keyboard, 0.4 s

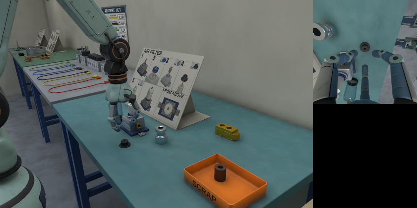R -134 356 771, -1 100 0, -100 -1 -6, 42, tips 0 -29 147, 25 15 147, -25 15 146. Base. Camera 439, -2 35 94, 100 6 0

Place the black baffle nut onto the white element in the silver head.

> f21 q1
